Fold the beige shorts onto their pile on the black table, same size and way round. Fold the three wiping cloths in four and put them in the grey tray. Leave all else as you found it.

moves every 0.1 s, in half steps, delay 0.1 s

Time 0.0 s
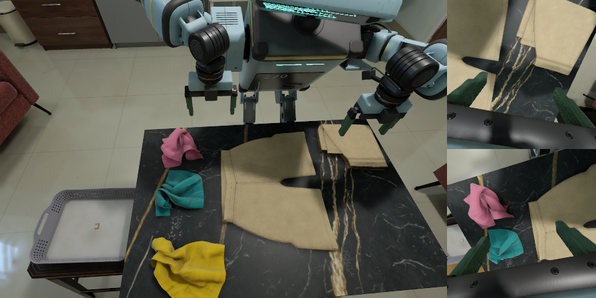C554 R494625377499600500600501505110e445556434 L604629363500600500600500505110e674594389

hold
R501500496500502500500 L499500496500498500500
R501502491500506500493 L497502490501494502493e498494501
R504504480500512500500 L494504481501486504500e494488500
R507504469500520500495e515492473 L491506469501476504495
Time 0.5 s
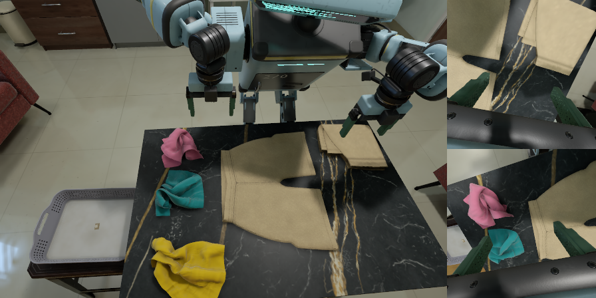C554 R495626375499600500600501501103e447556432 L604629361499600501599501510103e674593389

R509506460500524500500e512500463 L487508464502472506500
R508510458500526500495e508510458 L486510460502470506495
R508512458500526500500e511508461 L486512460502470506500
R508510458499526498495e514504464 L486512460502470506495
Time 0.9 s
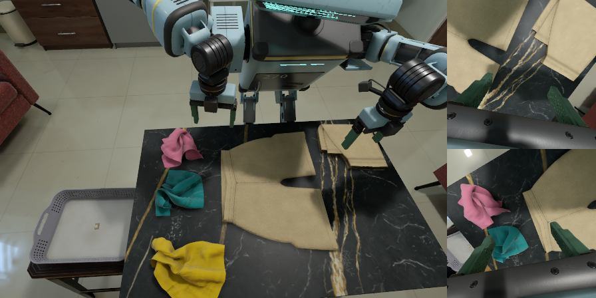C554 R496627366499600500598501482093e449556424 L601631352495600501595505531093e671593386

R508512458499526498500e510508464 L486514460502470506500
R509514460500528500494e507514460 L486514460502470506494
R509516460500528500500e505518461 L485516459502470506500
R509518460500526500495e505520461 L486518460502470506495
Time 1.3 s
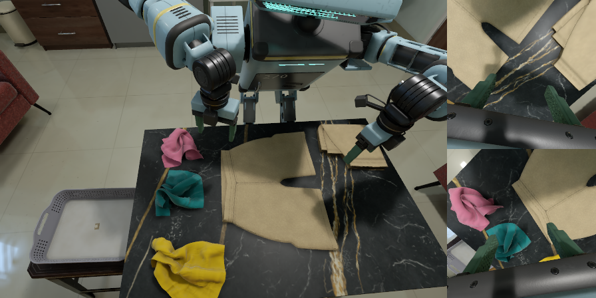C554 R498630357500600501593501462082e451559415 L598634344490599502585508552082e667595384

R507520460500526500500e505520463 L486518460502468506500
R507520462500526500495e504522465 L486518460502470506495
R507520462498526499500e504524465 L486520460500470506500
R508520464498526499495e505524467 L486520462500470506495
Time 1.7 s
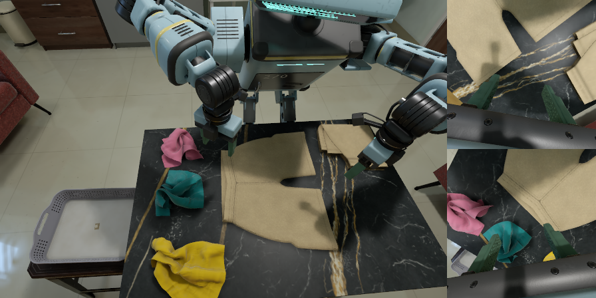C554 R500635349500600500583500445072e453564407 L595638335486599500571510570072e663597382

R508522464500528500500e511518467 L486520460502470506500
R508524464500526500494e515516468 L486522460502470506494
R509524462500526500500e513522467 L486524460502470506500
R507524462500526500495e509528468 L486524462502468506495
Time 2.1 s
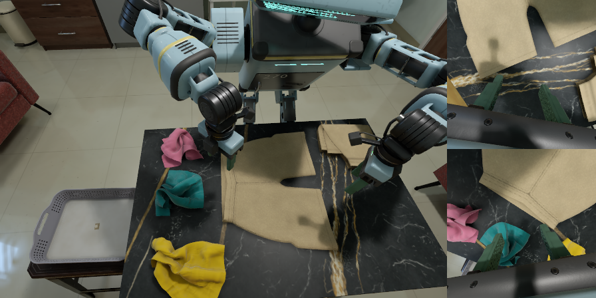C554 R501640341500600500571501429061e455568400 L592643327482598498552511584061e658600379

R508524464499528498500e507530469 L484522461502468506500
R508524466499526498495e508530470 L486524460502470506495
R508524466500526500500e514524471 L486524460500470506500
R506526465500526500495e515522473 L486524462500470506495
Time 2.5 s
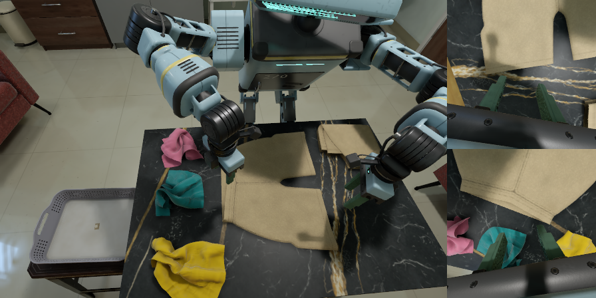C554 R503645333500600500555500417051e458574393 L588648318478597495531512594051e653603377

R508526464500528500500e513524475 L486524462502470506500
R508528466500528500500e513532473 L486526462502470506500
R507530467500526500500e511536474 L486528462502470508500
R507530467500526500500e508538477 L486528462505470509500
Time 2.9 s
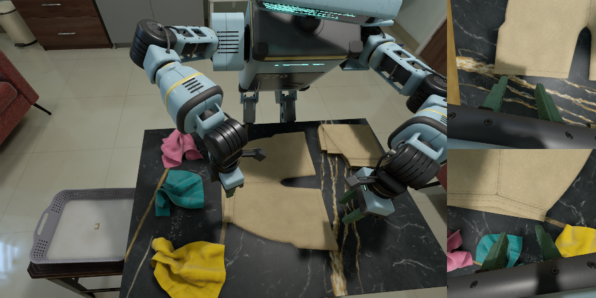C554 R505651326500600500537500407046e461580387 L585654310475596492508511599046e647606375

R507534469500528500500e515532474 L484530463505470509500
R508538470500528500500e516532476 L484532463505472509500
R508538470498526501500e516534476 L485536465505472509500
R508538470500526500500e518532478 L485536465505472509500
